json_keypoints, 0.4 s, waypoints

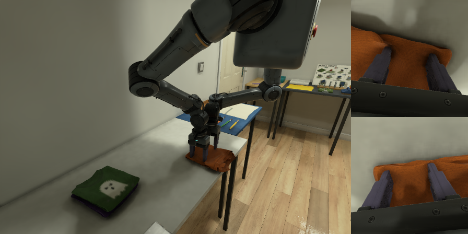R 246 -103 863, 0 0 -100, -100 -2 0, 60. L 244 28 863, 0 -1 -100, 100 2 0, 60. Base. Camera -101 665 1393, 56 -73 -40, -80 -60 -3
{"right": {"points": [246.1, -102.9, 983.3, 286.3, -102.0, 863.3, 206.2, -103.3, 863.2]}, "left": {"points": [244.0, 28.8, 983.5, 283.4, 28.9, 863.3, 203.7, 27.1, 863.6]}, "base": [0.0, 0.0, 0.000]}

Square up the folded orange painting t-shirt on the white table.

{"right": {"points": [242.3, -107.5, 999.9, 280.9, -102.9, 880.0, 203.7, -104.1, 880.0]}, "left": {"points": [243.0, 30.5, 981.1, 282.5, 31.2, 861.0, 202.8, 29.6, 861.2]}}
